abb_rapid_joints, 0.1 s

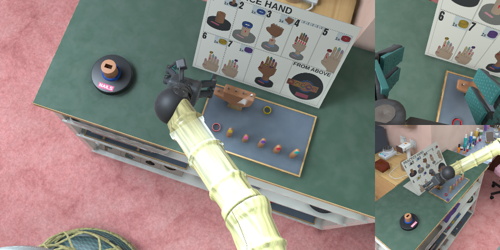R joints 137 29 47 114 79 44 76, 796 -56 167, 64 13 -76, 21 -98 1, 99. Torso joints 510. Camera 387 -281 1343, 23 14 -96, 51 -86 0
MoveAbsJ [137.3,29.5,47.2,113.7,79.2,44.2,75.9], vmax, fine, tool0;
g_MoveTo 99.5;
Set_torso [509.8];

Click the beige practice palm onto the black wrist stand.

MoveAbsJ [137.9,34.1,44.7,113.8,76.8,42.6,73.1], vmax, fine, tool0;
g_MoveTo 103.7;
